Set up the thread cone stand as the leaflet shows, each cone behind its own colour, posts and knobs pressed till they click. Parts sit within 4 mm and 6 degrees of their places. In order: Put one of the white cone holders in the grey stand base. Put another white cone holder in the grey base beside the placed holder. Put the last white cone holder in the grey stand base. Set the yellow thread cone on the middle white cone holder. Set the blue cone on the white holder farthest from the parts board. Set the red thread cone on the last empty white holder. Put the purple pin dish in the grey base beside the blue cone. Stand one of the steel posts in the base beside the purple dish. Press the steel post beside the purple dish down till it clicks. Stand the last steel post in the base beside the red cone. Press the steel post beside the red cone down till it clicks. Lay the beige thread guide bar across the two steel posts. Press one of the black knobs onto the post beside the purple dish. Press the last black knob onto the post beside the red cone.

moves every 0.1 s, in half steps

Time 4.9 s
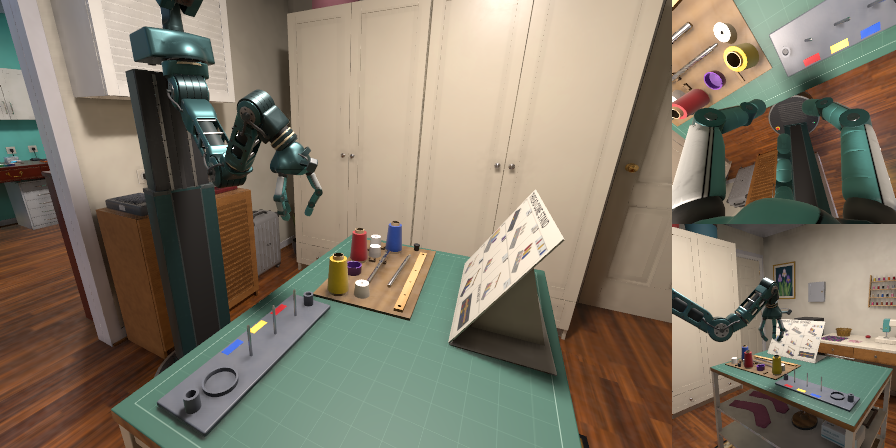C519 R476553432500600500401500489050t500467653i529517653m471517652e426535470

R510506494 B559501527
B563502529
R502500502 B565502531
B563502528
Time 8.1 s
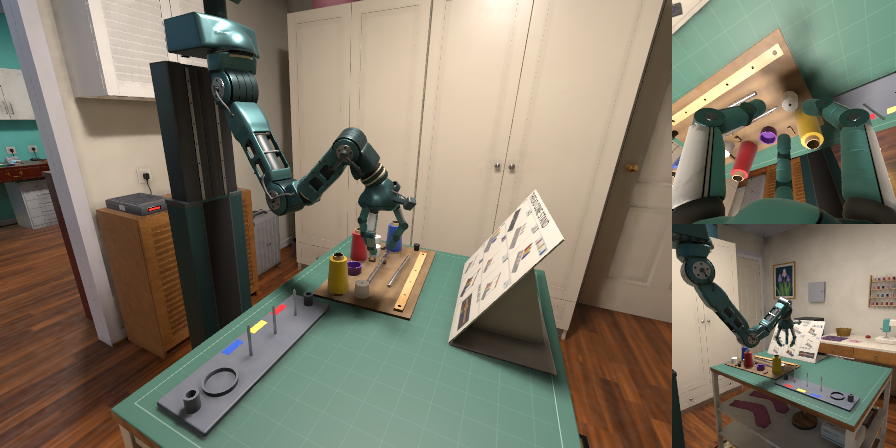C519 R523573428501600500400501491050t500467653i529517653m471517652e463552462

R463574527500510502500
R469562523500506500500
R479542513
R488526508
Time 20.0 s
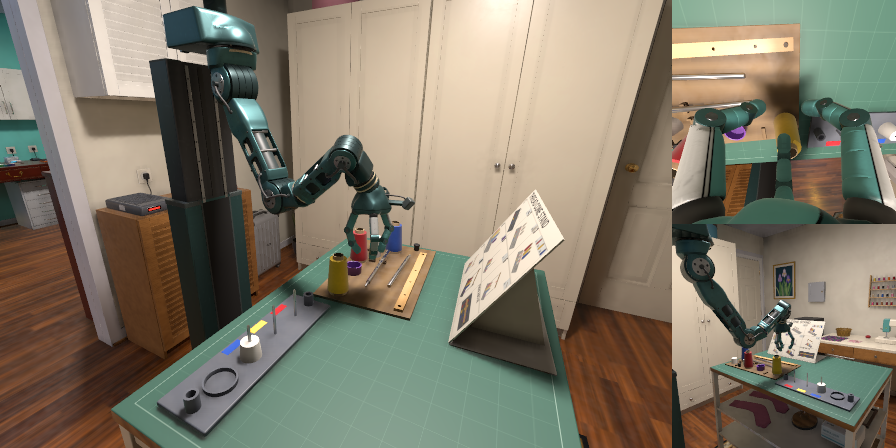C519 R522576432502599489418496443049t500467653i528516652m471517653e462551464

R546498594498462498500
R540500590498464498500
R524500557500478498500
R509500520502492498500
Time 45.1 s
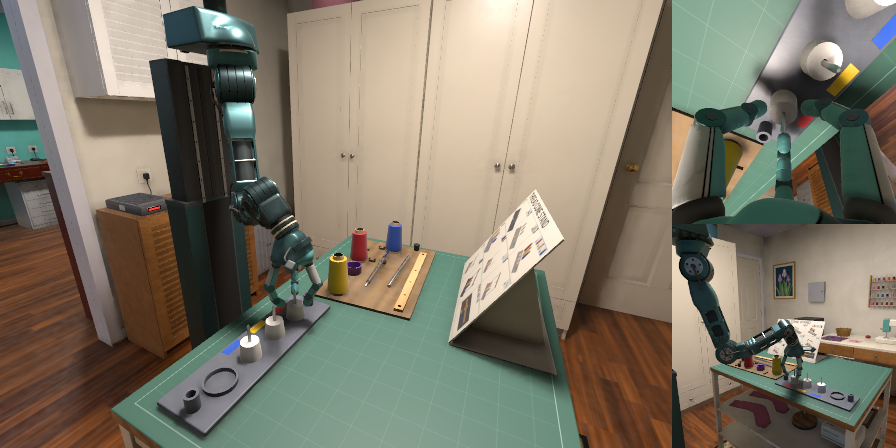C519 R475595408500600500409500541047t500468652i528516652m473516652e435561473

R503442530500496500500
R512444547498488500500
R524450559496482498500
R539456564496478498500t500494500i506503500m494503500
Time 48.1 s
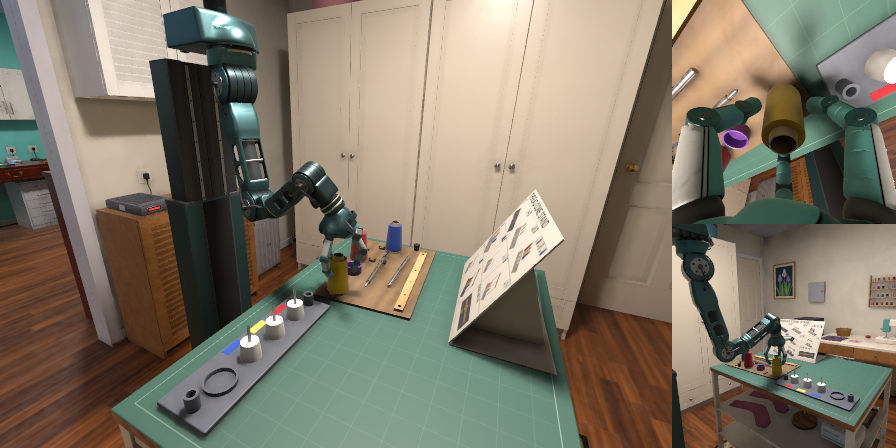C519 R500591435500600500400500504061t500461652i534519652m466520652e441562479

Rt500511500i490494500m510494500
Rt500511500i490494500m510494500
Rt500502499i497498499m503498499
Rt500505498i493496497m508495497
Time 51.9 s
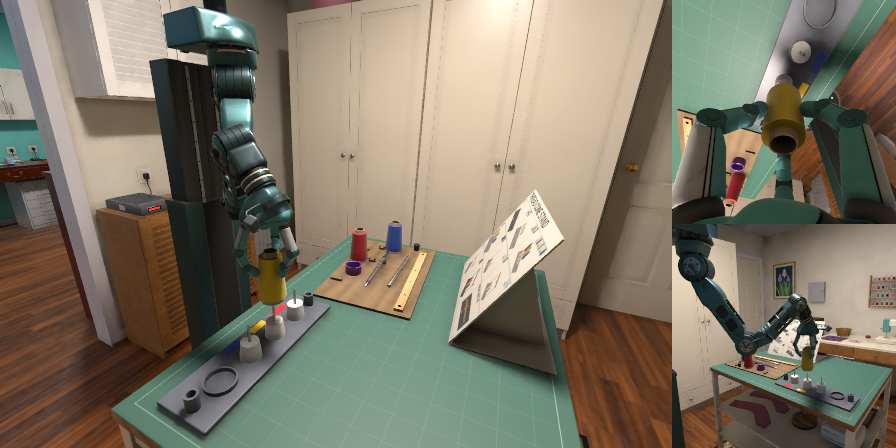C519 R466569391500600500416500554044t500470651i525515651m473515652e438552451

R500524500i487492495m514490494
R500546500i487492495m514490494
R502560500i487492495m514490494
R502566498500500500500i488491495m514490494
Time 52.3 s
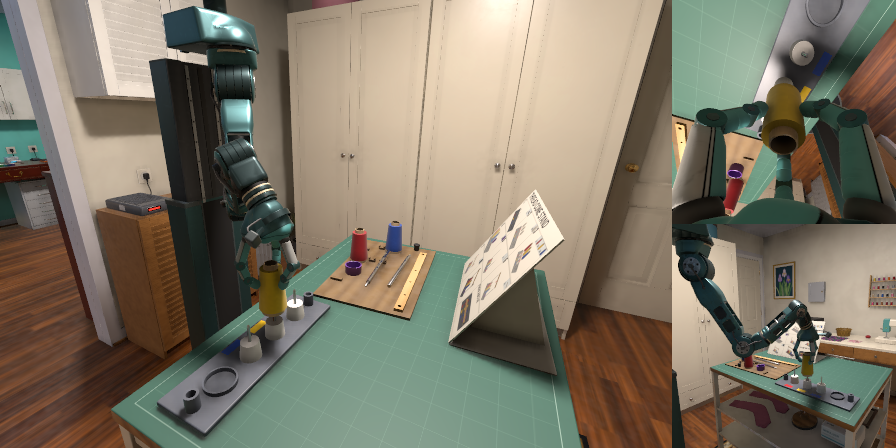C519 R466577391500600500416500554044t500470651i525515651m473515652e437554455

R500562500i488491495m513490494
R500554500i488491495m513490494
R500540500i488491495m513489494
R500528500i488491495m513489494
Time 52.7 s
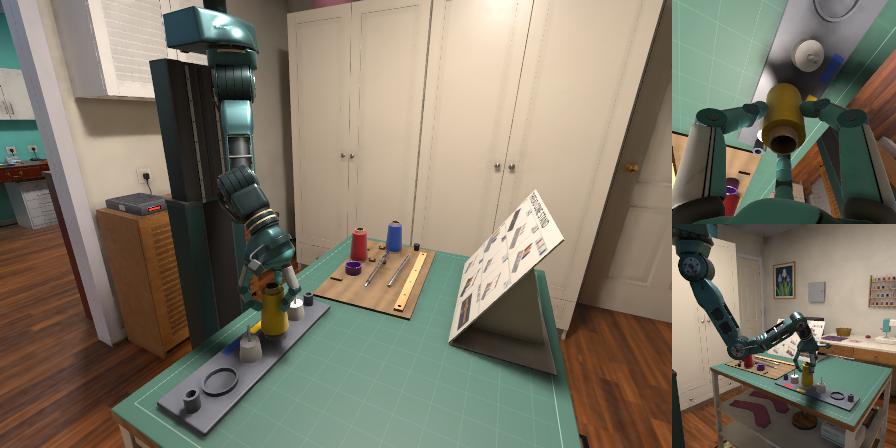C519 R467589391500600500416500554044t500470651i526515651m473515652e436556459

Ri488491495m513489494
R500504502i488491495m513489494
Ri488491495m513489494
R500502500i488491495m513489494
Rt500508497i491493496m510492496
Rt500503499i497498499m503497499
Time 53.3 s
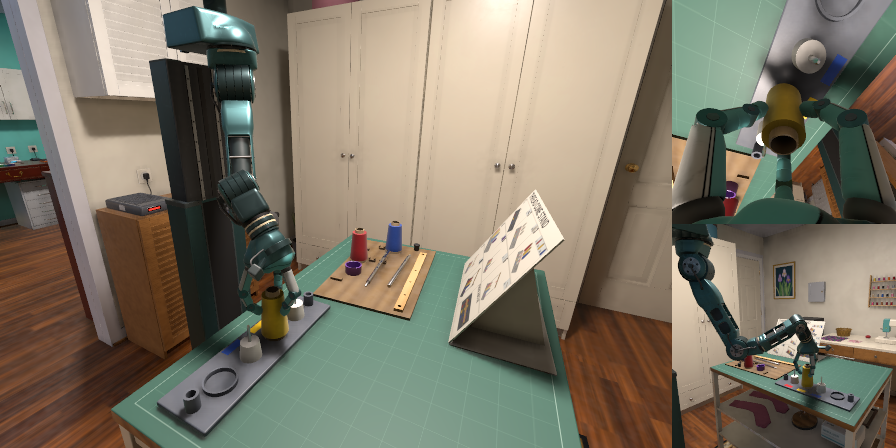C519 R466590391500600500416500554045t500470651i526515652m473516652e436557460

Rt500499500i501500500m499500500
Rt500499500i501501500
Rt500498500i501501500m499501500
Rt500498500i502501500m498501500
Rt500495500i505503500m496502500
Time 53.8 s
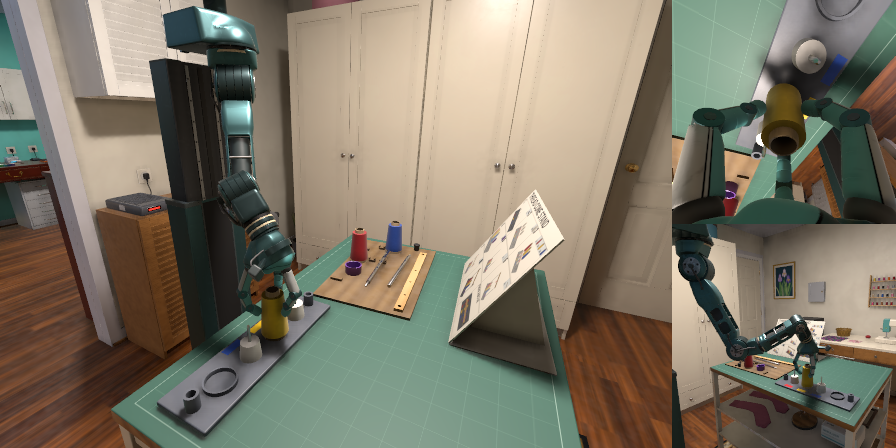C519 R466591391500600500416500554049t500467652i528516652m471517652e436557460

Rm496502500
Rt500496501
Ri502501501
R500498500t500498501m499501501
R500486500
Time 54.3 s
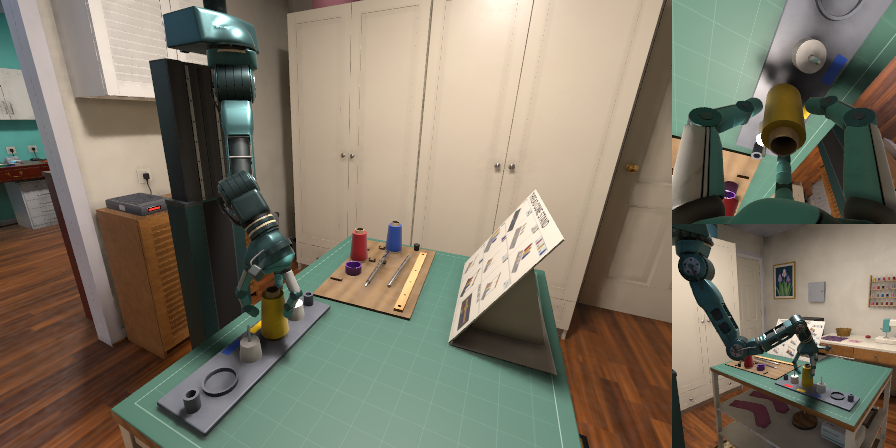C519 R466591391500600500416500554059t500462652i533519652m467519652e436557460

R502472500
R500448502
R502430506
R513426515500496500500
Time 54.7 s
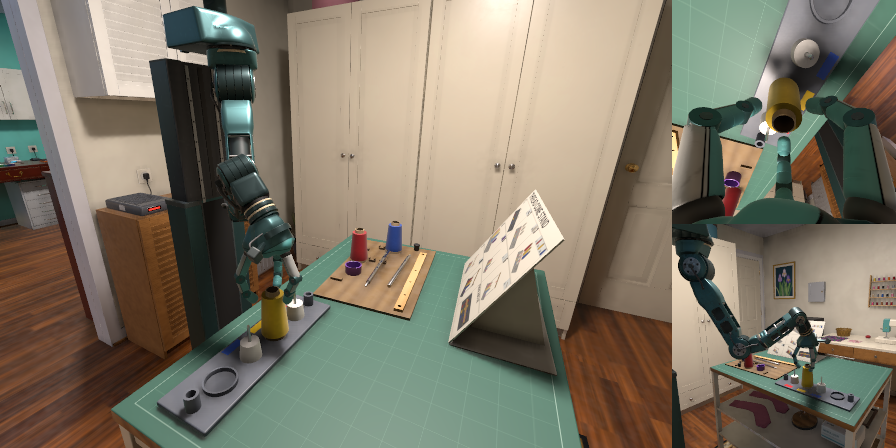C519 R467581391500600499416500554060t500462653i533519653m467519653e437555457

R529436529502490500500t500499500i501501500m499500500
R550454542502484500500
R570474553500478500500
R582488563500474500500
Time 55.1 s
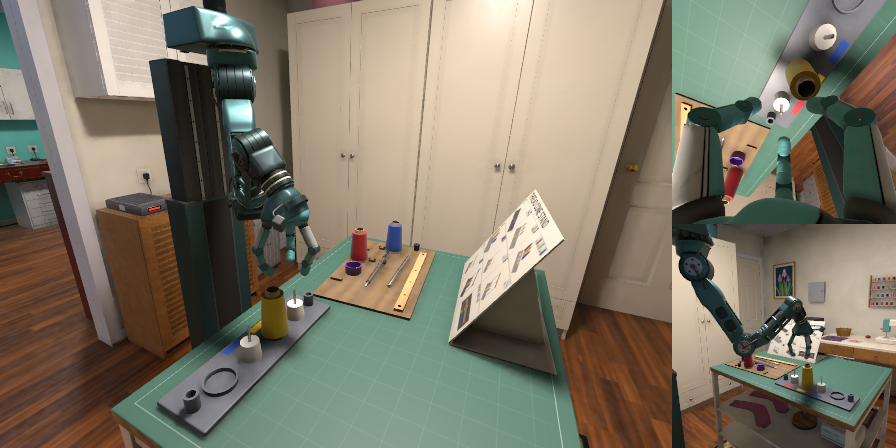C519 R476571399500600500411500545061t500461653i534519653m466520653e441554456

R585494569502470500500
R583498575502470500500
R579498579500470500500
R573498585500470500500
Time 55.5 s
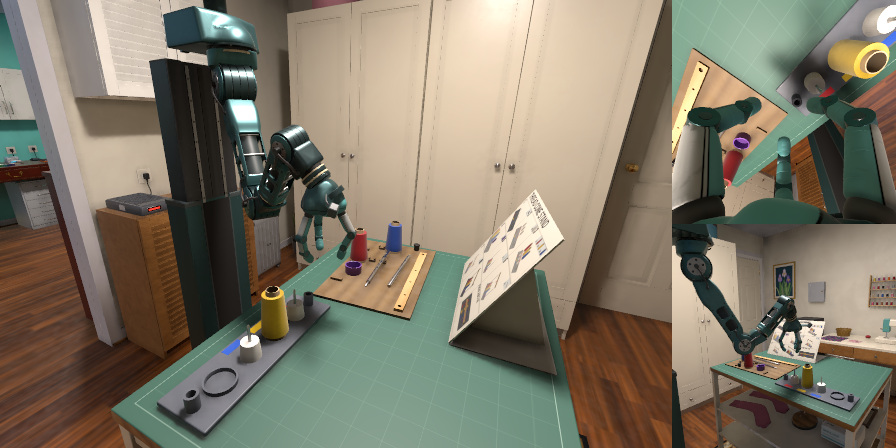C519 R494570415499600500403500525062t500461653i534520653m466520653e449555461

R569496589502468500500
R564496593502468498500
R560498594502468498500
R556500594502470500500
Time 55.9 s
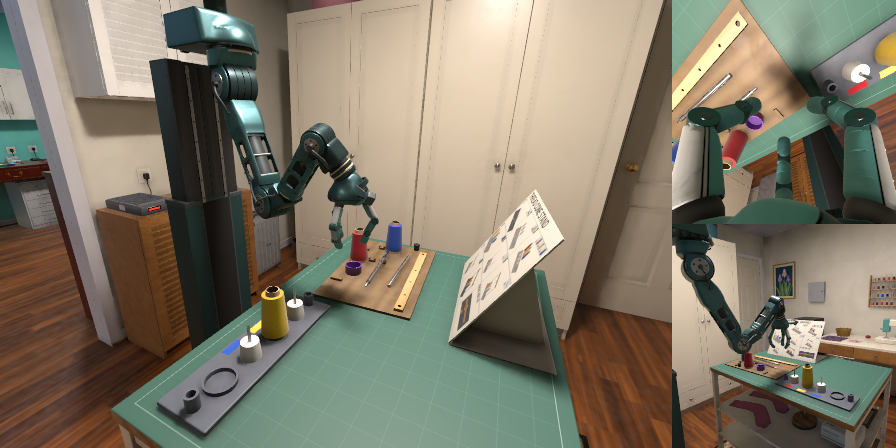C519 R508569434500600500400500502062t500461653i534520653m466520653e454555468

R558500590500470500500
R565502587500470500500
R571504583502470498500
R573506583502472498500
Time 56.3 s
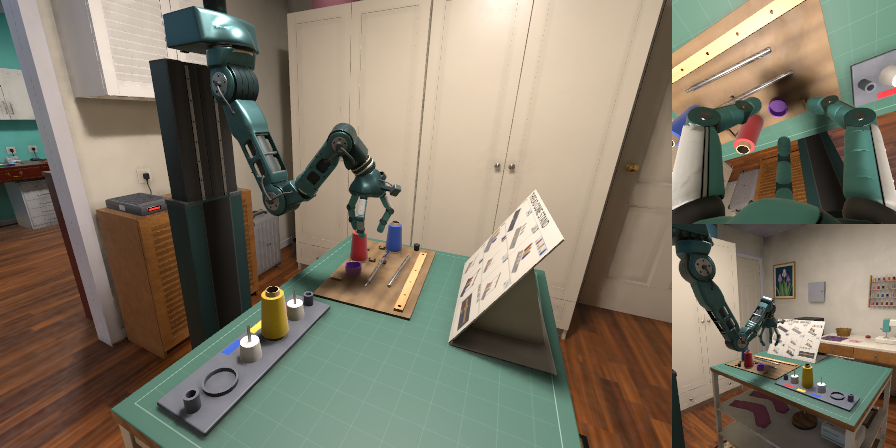C519 R521570452499600500402499480062t500461653i534520653m466520653e461555474

R573508583502474498500
R569508587502474500500
R564506591500474498500
R558506596500474498500
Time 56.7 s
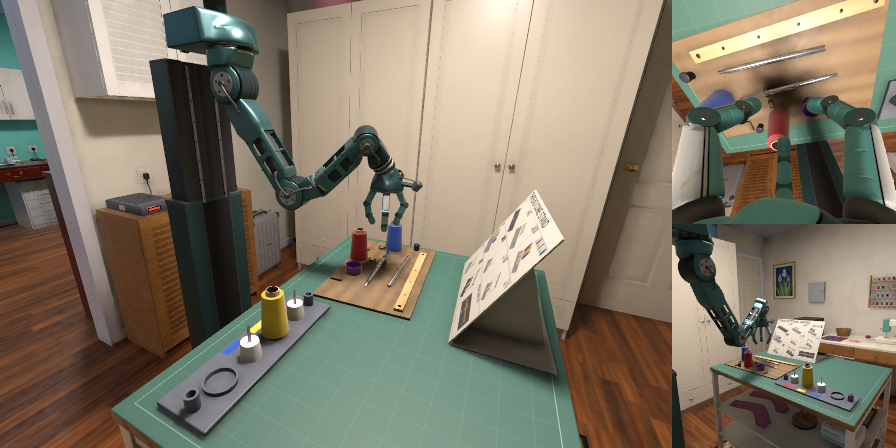C519 R536571470499600500408499461062t500461653i534520653m466520653e469552480

R552508598500474498500
R546508600502476498500
R538508602502476500500
R528510591500478500500
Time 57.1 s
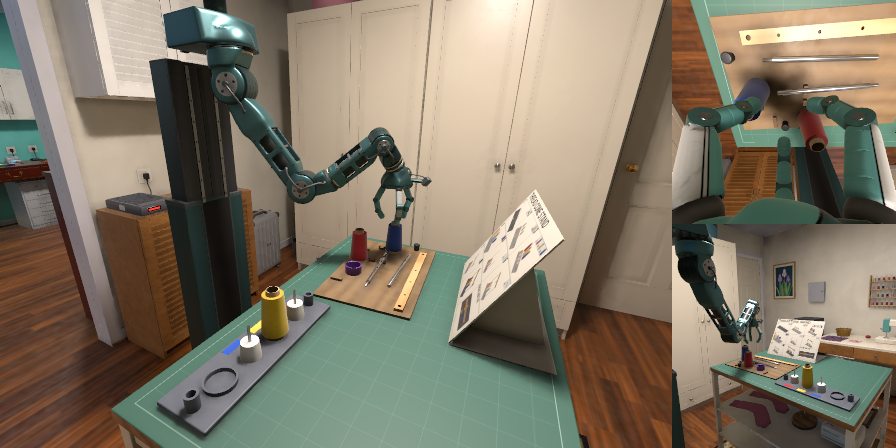C519 R546573491499600500416499445062t500461653i534520653m466520653e475549488

R521512575500482498500
R512514549500490498500
R507510526500494498500
R504506510
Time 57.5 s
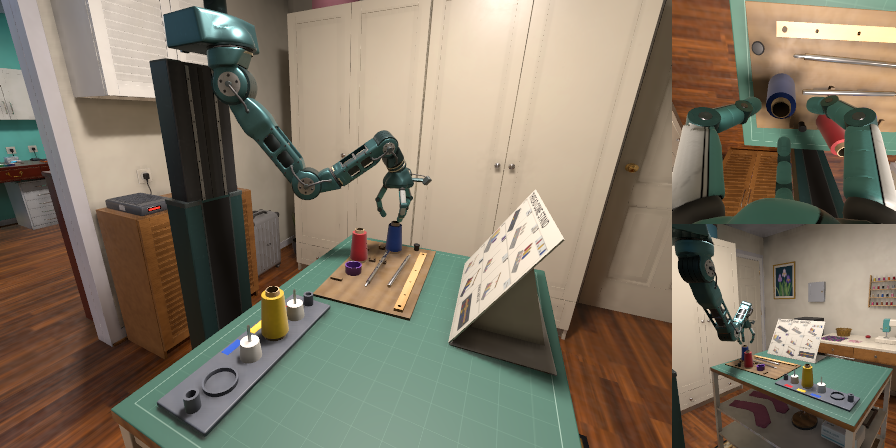C519 R549576503500600499422499438062t500461653i534520653m466520653e477548493

R500504504
R500502502502500500500
hold
hold
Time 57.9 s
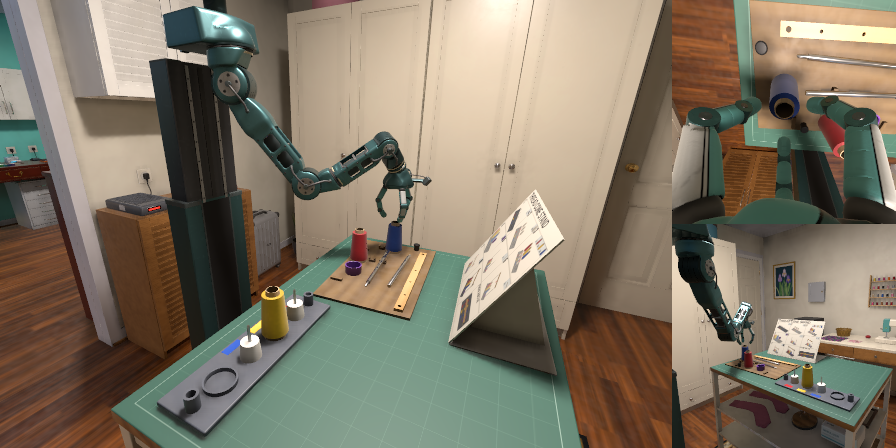C519 R549576504500600500422500437062t500461653i534520653m466520653e476548493

hold
hold
R498522498
R498544500
R500558500
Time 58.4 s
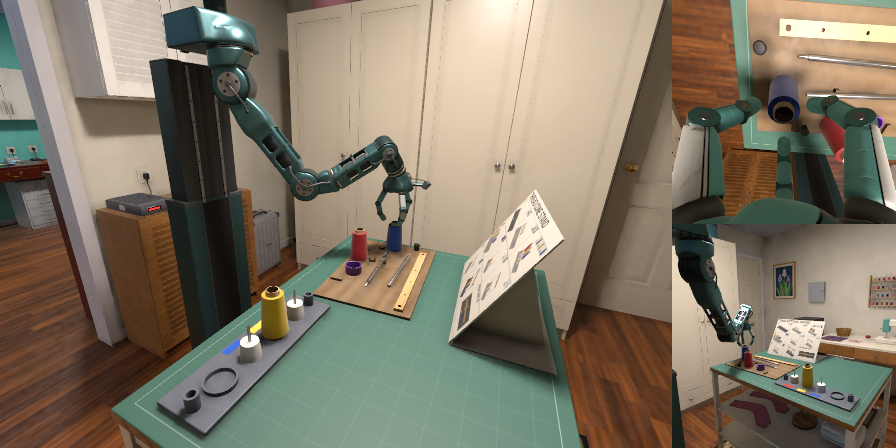C519 R549581504500600500422500437062t500461653i534520653m466520653e475549493

R500558500
R500548500
R500534500
R500516500
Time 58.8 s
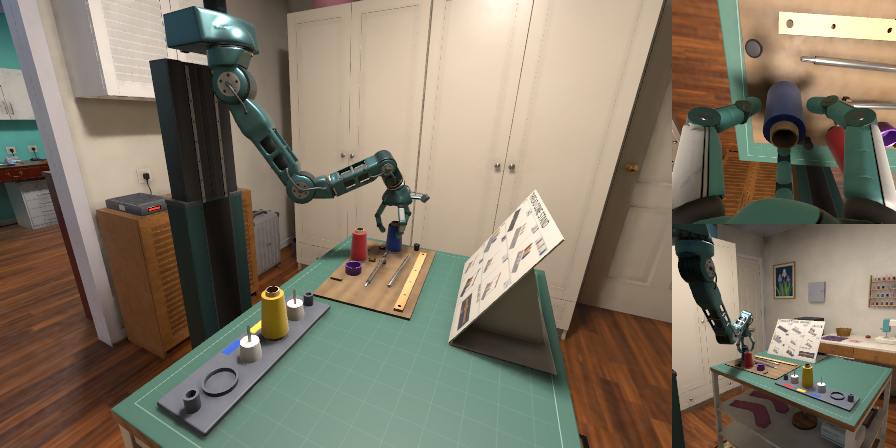C519 R549591504500600500422500437062t500461653i534520653m466520653e472551493

hold
hold
Rt500503500i497498500m503498500
Rt500509500i492496500m508495500
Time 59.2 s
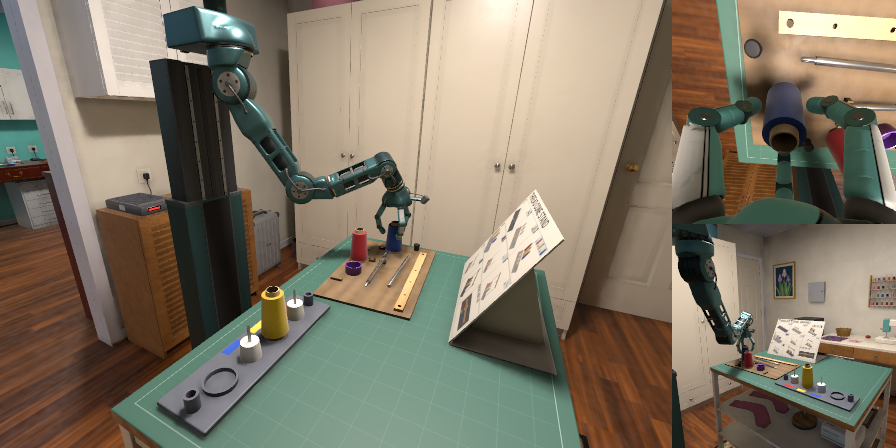C519 R549591504500600500422500437059t500462653i533519653m467519653e472551493

Rt500512500i489494500m511494500
Rt500502499i497498499m503498499
Rt500506498i492495497m508495497
Rt500510496i486492494m513492494
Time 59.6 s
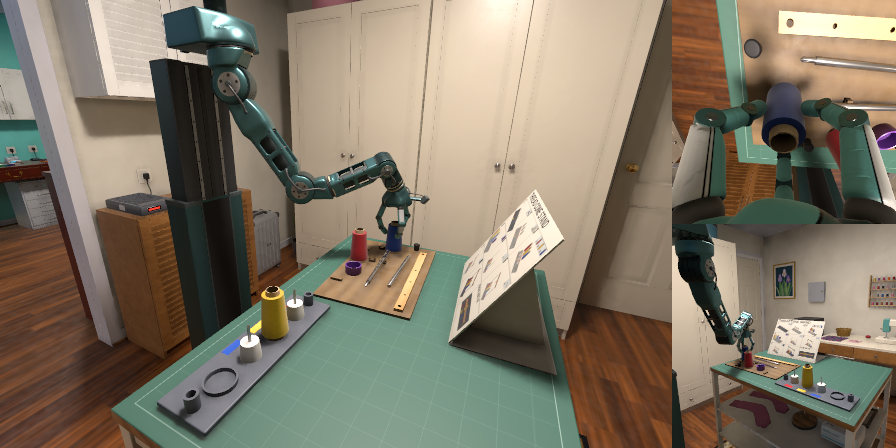C519 R549591504500600500422500437045t500469652i527515652m474515652e472551493

Rt500514496i483490493m517490493
hold
hold
R500490500m515491494
R500480498
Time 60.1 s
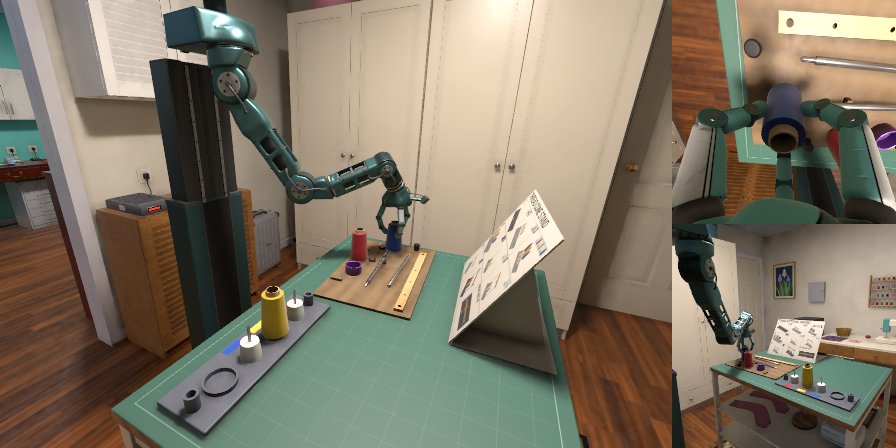C519 R549591504500600500422500437043t500470652i526515652m475515652e472551493

R500468490500502500500
R499460478500504500500
R494456456500508502500
R489458435502512502500
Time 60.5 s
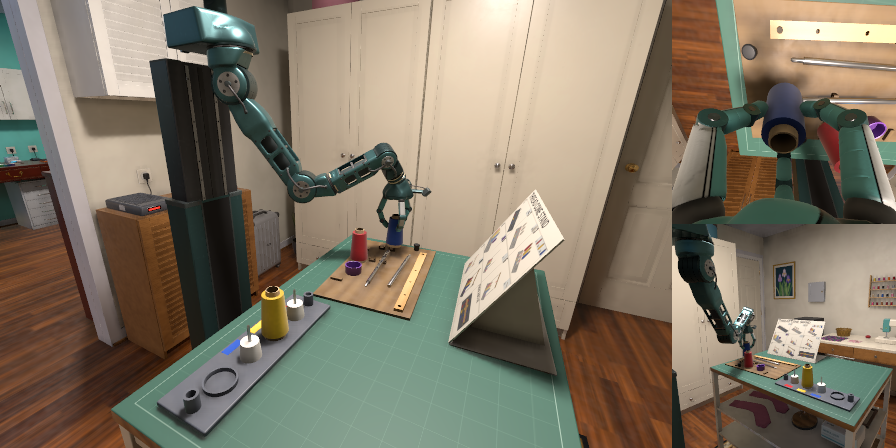C519 R549583499500600500420500440043t500470652i526515652m475515652e474550491

R481464415502516500500
R474470403502518500500
R466474399502520502500
R462474398500520502500
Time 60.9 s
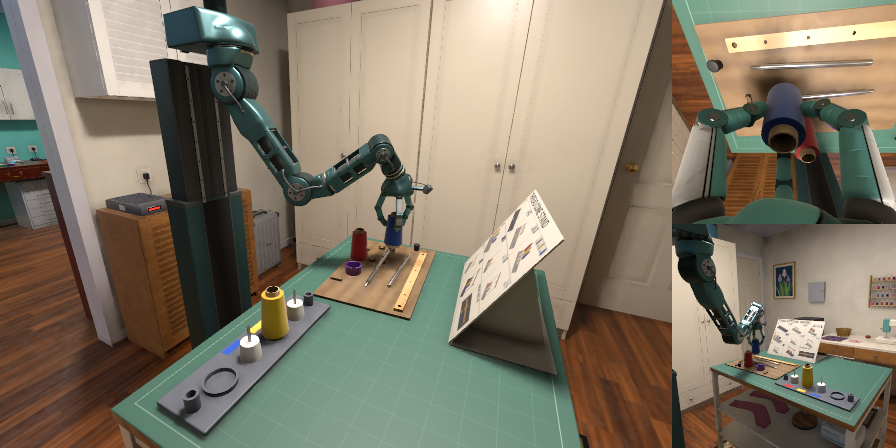C519 R543576480500600502413501450043t500470652i526515652m475515652e472550483

R458474402500518502500
R452474404500518502500
R446474408500520502500
R441474412500520502500
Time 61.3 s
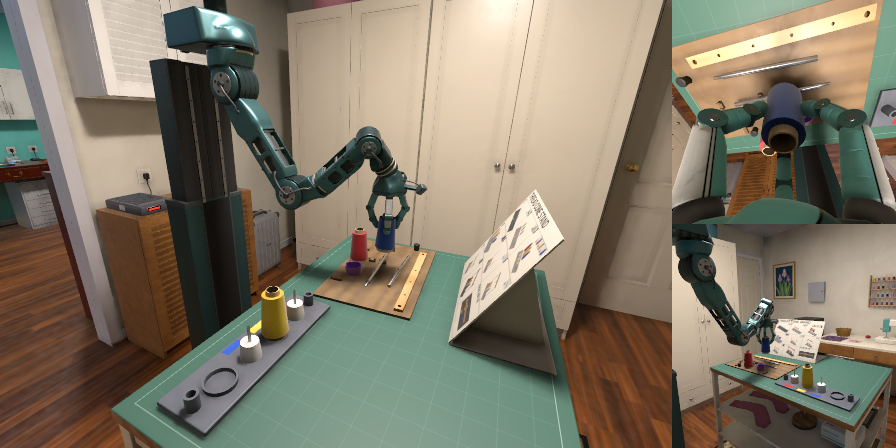C519 R533571460499600502407500463043t500470652i526515652m475515652e468551474

R437476413498520502500
R435478413498520502500
R439480414498520502500
R444480410498522502500
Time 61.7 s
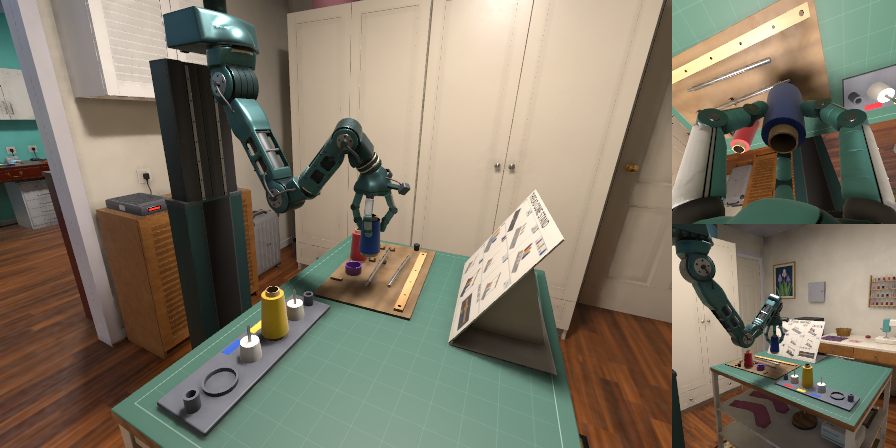C519 R520566441499600502403499477043t500470652i526515652m475515652e463551466

R448484406498522500500
R450486404498522500500
R448488404500522500500
R446486406498524500500
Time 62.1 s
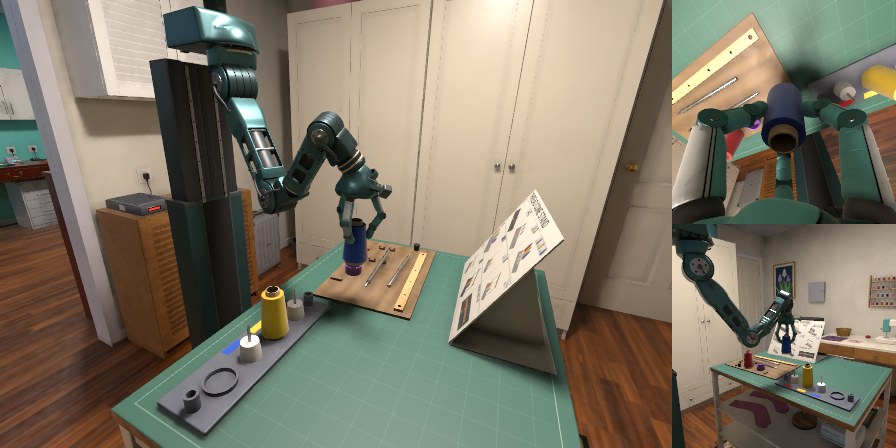C519 R509563422499600502400500493043t500470652i526515652m475515652e459549457

R440486410498524500500
R435486413498524500500
R429486415498522500500
R425486419498522500500
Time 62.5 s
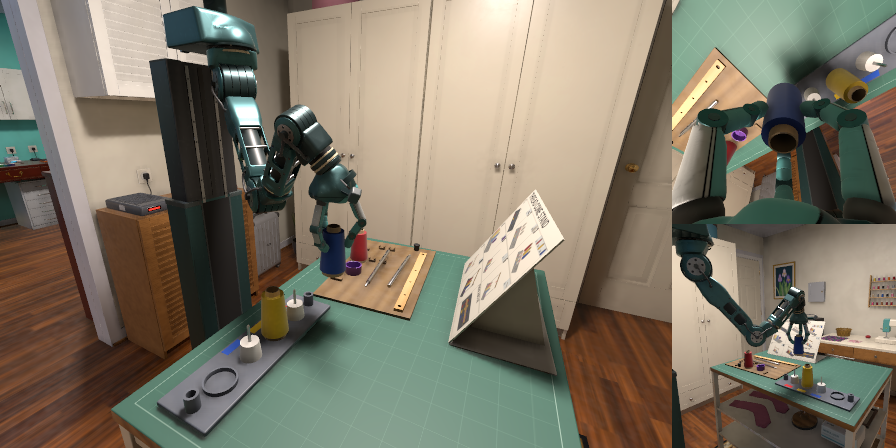C519 R495561403500600501401500510043t500470652i526515652m475515652e453546447

R421486425498522500500
R419486429498522502500
R417488433498522502500
R414492439498520500500
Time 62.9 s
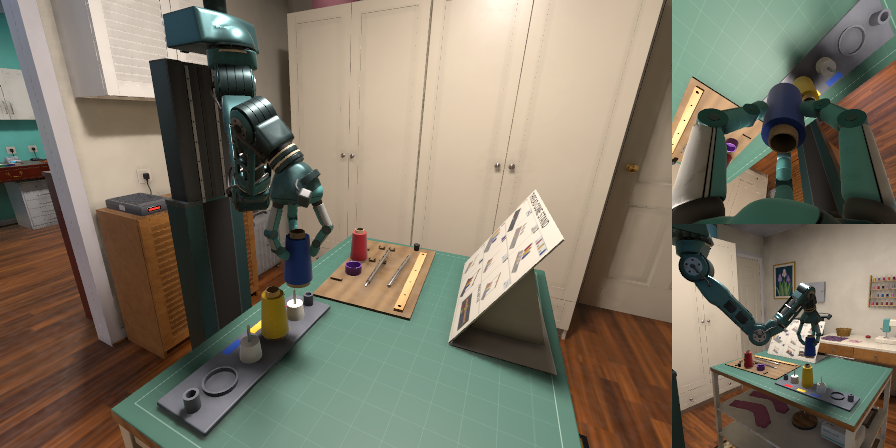C519 R478558388500600500404500526043t500470652i526515652m475515652e445543440

R416506445498518500500
R422524451500516500500
R437542461500512502500
R453550474500508502500
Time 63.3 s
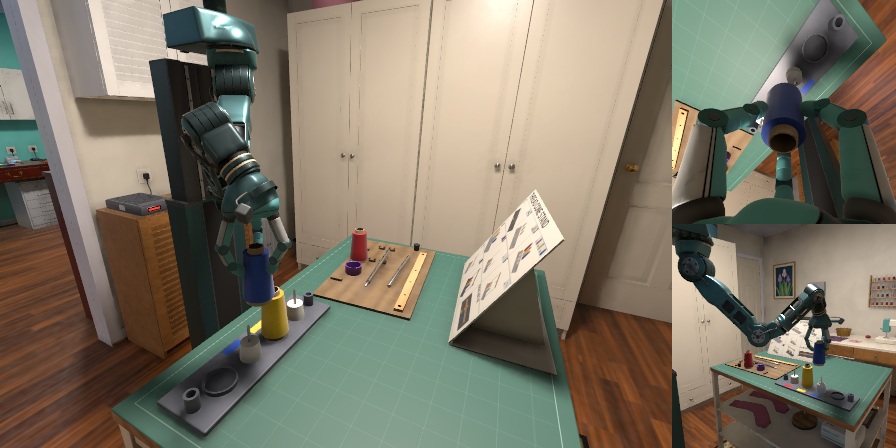C519 R462562377500600500407500537043t500470652i526515652m475515652e436542437

R473542487500506500500
R486528493
R494514498
R498506500498500502500
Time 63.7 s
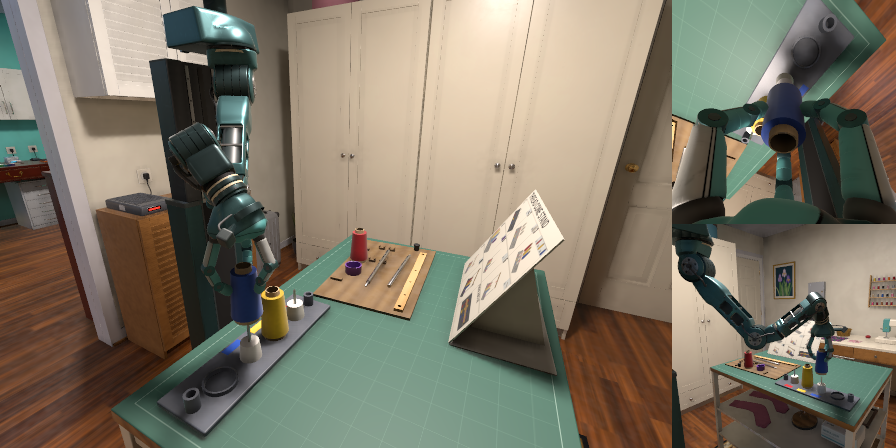C519 R458569375500600501408500540043t500470652i526515652m475515652e434544439

hold
hold
hold
hold
hold
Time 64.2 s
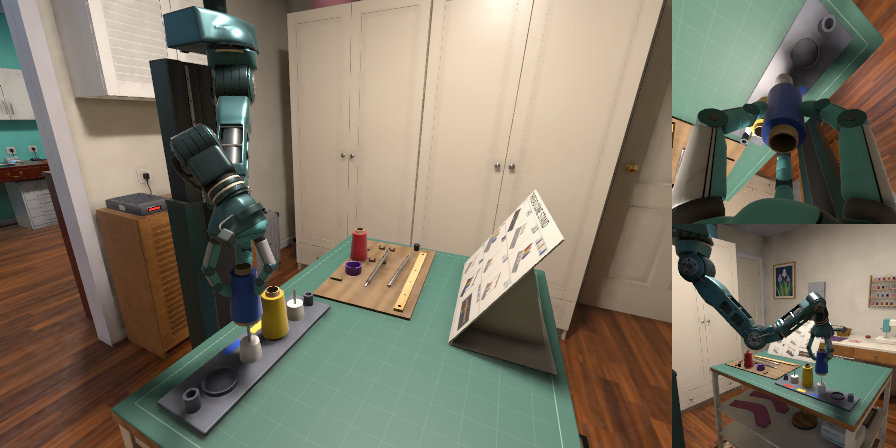C519 R458569375499600500408500540043t500470652i526515652m475515652e434544439

R500522498
R502546498
R502562498
R504564498
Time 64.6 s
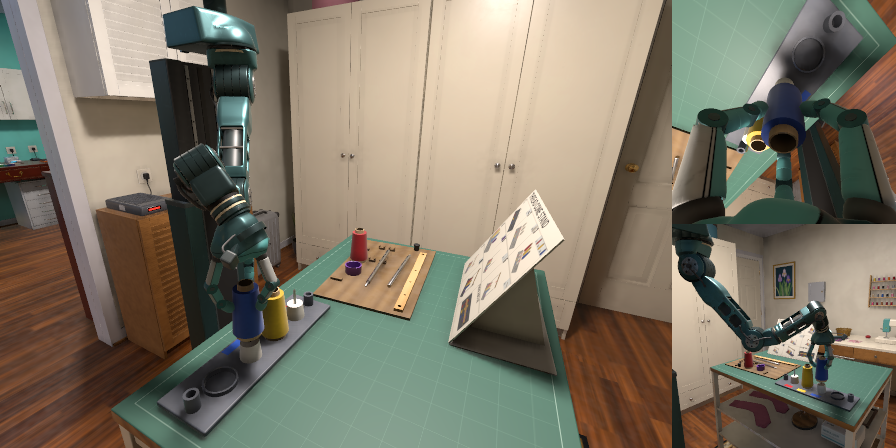C519 R458579375499600500408499540043t500470652i526515652m475515652e434546441

R502562498
R500554500
R498540500
R500526500
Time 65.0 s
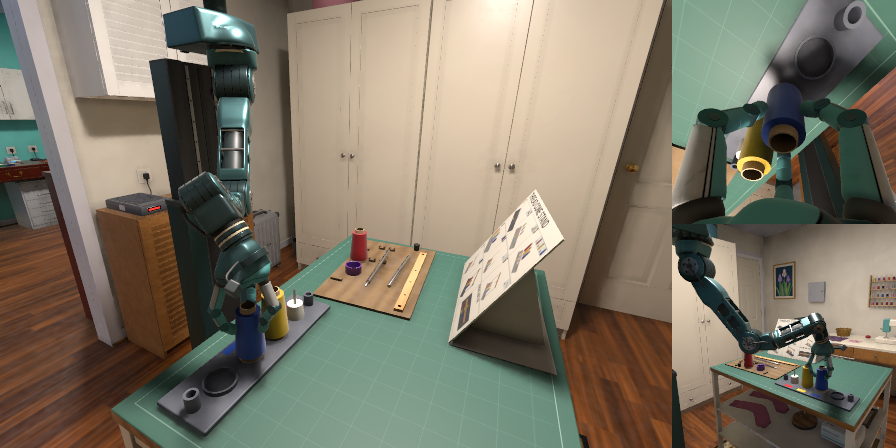C519 R458589374499600500408500540043t500470652i526515652m475515652e434548444

R500512500
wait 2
R500502500
Rt500510497i488494496m512494496
Rt500503499i496498499m504498499
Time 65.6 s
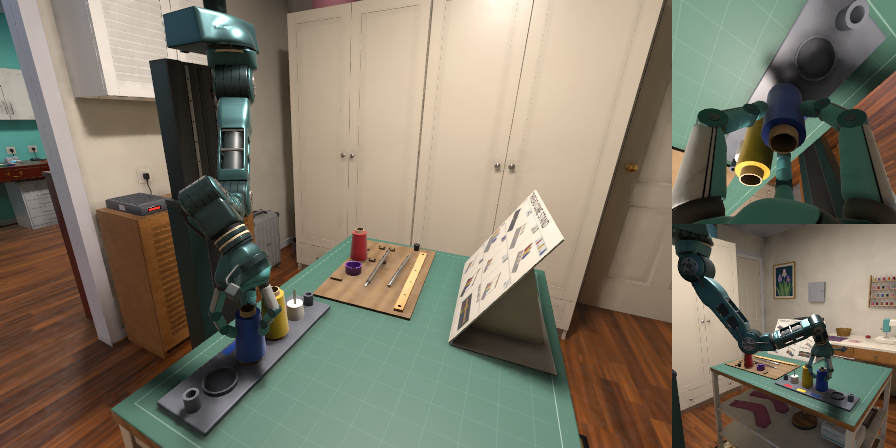C519 R458590374500600500408500540043t500470652i526515652m475515652e433549445

Rt500499500i501500500m499500500
Rt500499500
Rt500498500i501501500m499501500
Rt500497500i502501500m498501500
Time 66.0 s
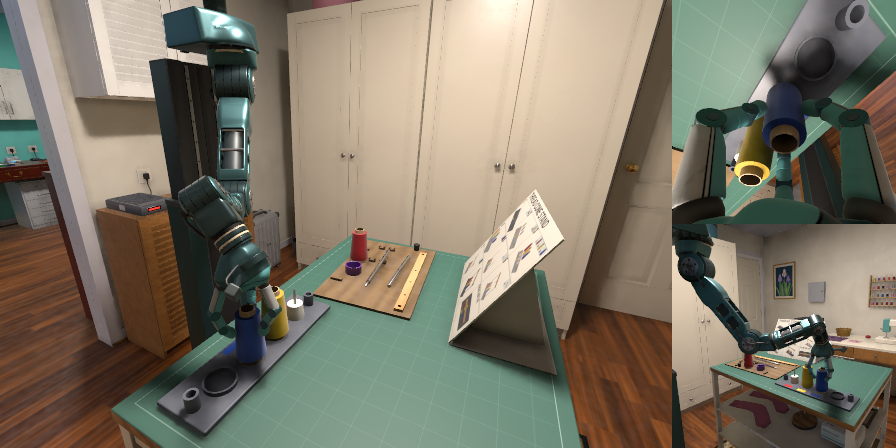C519 R458590374500600500408500540047t500468652i528516652m473516652e433549445

Rt500494500i505503500m495503500
Ri505503500m494503500
Rt500496500
hold
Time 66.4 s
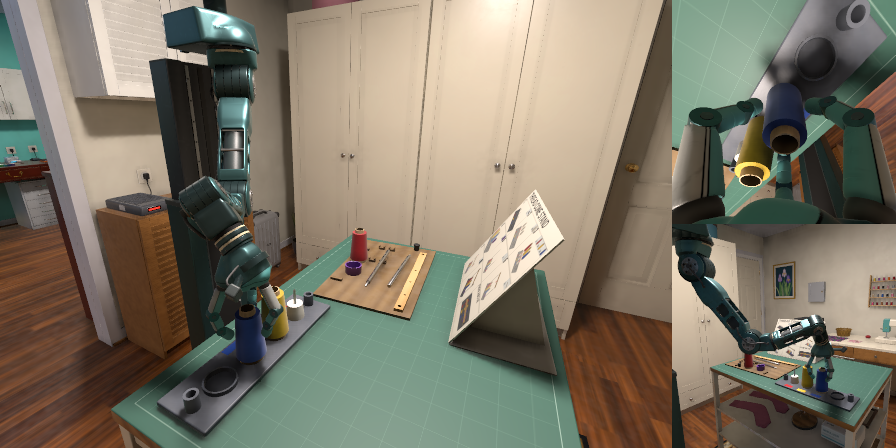C519 R458591374499600500408500540058t500463652i532519652m468519652e433549445

R500498500
R500488500
R500472500
R500450502
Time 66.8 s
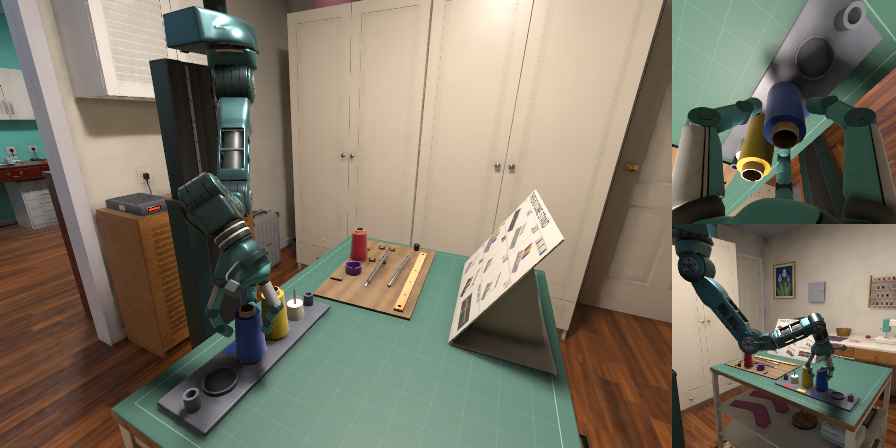C519 R458588374500600500408500540060t500462652i533519652m467519652e434548444

R502432508
R509426522502498498500
R521432537502494500500t500499500i501501500m499500500
R536450553502490500500
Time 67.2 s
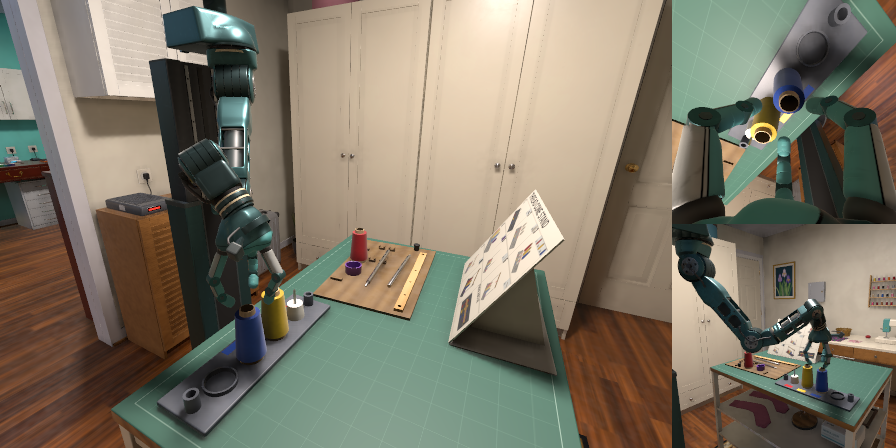C519 R460574379500600500407500538060t500462652i533519652m467519652e435547443

R551468566502486500500
R563484579504482502500
R567490585504480502500
R562494591502482500500
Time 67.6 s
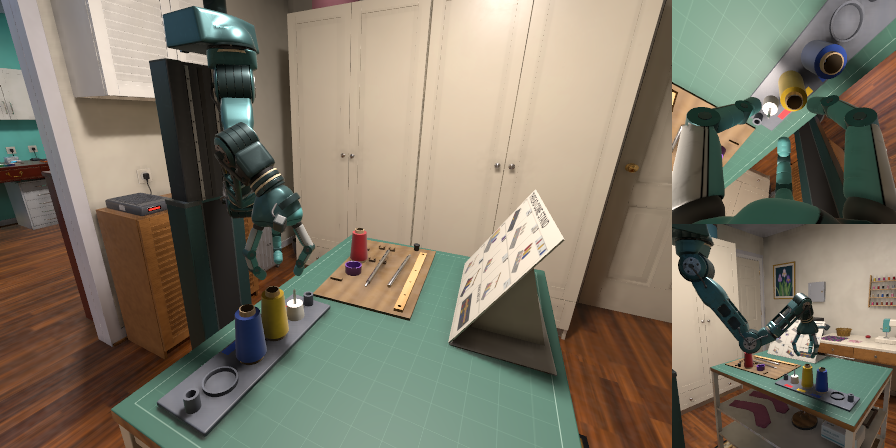C519 R472569394499600501404499527062t500461652i534520652m466519652e440550449

R556494592502482500500
R552494594502480500500
R550496594502478502500
R554500592502478500500
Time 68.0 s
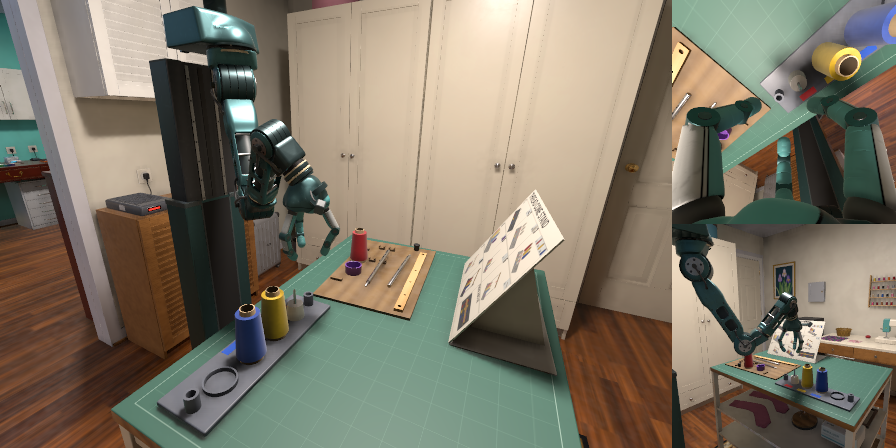C519 R484568414498600501401498512062t500461652i534520652m466520652e445554458

R561502588502478500500
R565506585502476500500
R567508583502474500500
R565510585500474498500
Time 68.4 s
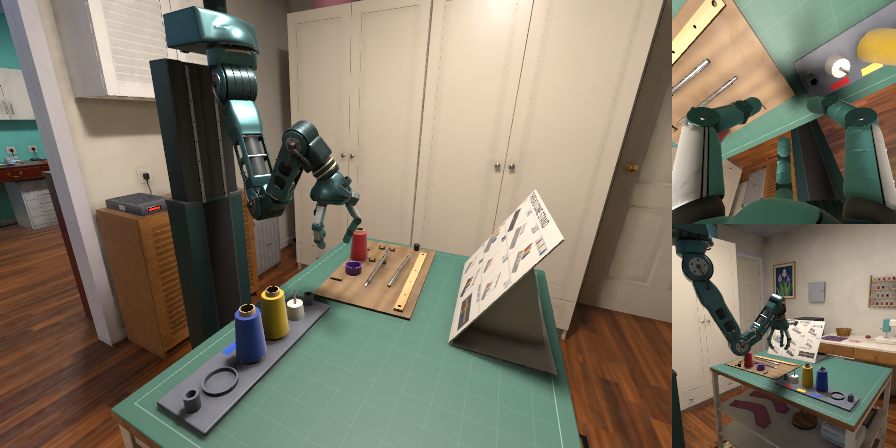C519 R497569432497600501400497495062t500461652i534520652m466520652e450556466

R562510591500474498500
R554510594500474498500
R550508596500474498500
R542508600502474498500
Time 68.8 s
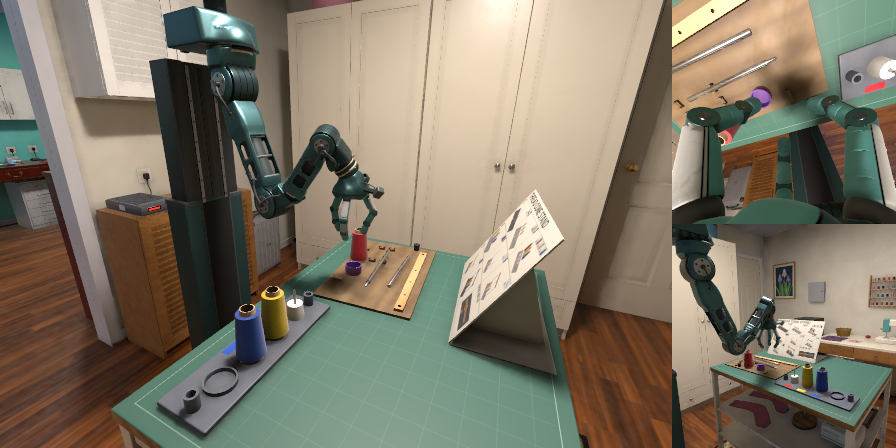C519 R509571451498600500403498476062t500461652i534520652m466520652e454557475

R536510602502474498500
R530510603500474498500
R524510601500474496500
R516512591502478498500
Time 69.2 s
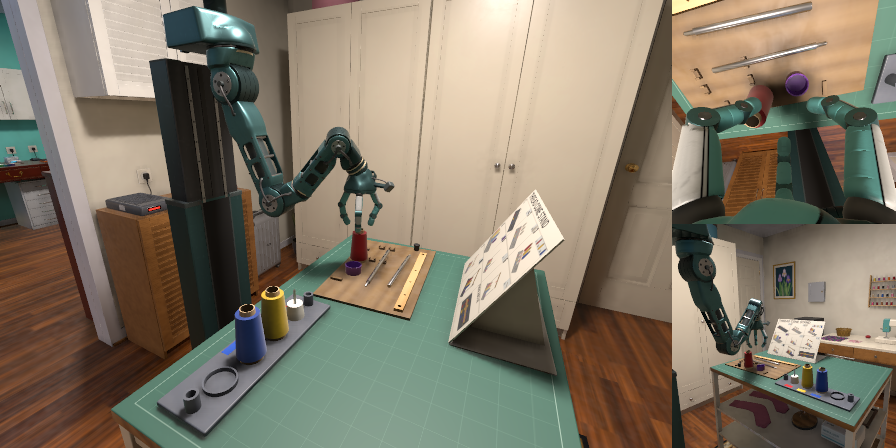C519 R516573473499600499409499458062t500461652i534520652m466520652e454559483

R509516574502482498500
R504514548500488498500
R501510524
R502506510502498500500
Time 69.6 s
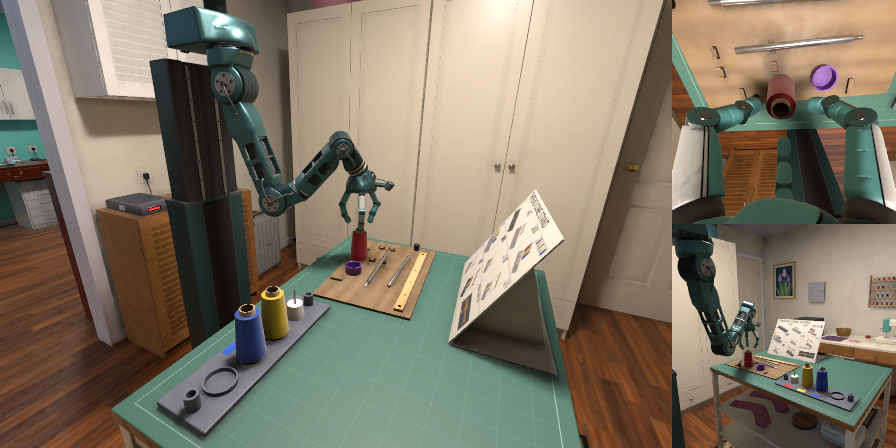C519 R517575484500600499414499450062t500461652i534520652m466520652e453560487

R500504504502498500500
hold
R500500500
hold
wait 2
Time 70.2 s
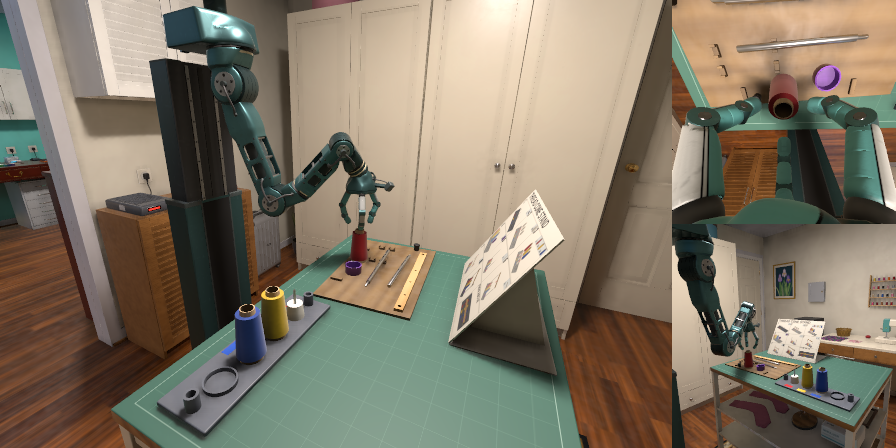C519 R518576485500600500414500449062t500461652i534520652m466520652e452560487

R500522500
R502544502
R500558502
R500558500
